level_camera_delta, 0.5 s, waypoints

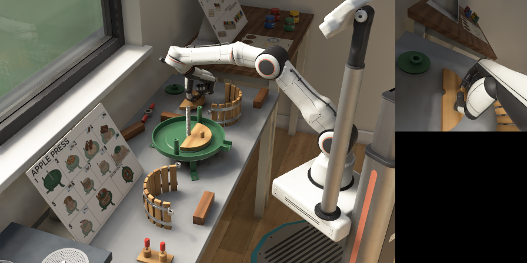R -1 1117 1926, 0 100 0, 71 0 70, 0, tips 25 49 154, 26 81 156, 9 61 93, -14 58 83, -30 58 75. Base. Camera 1148, 0 56 83, 100 0 0

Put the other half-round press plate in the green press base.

R500489499500500500501t501508496i502491496m500503496r499503496l500501497 B500500500
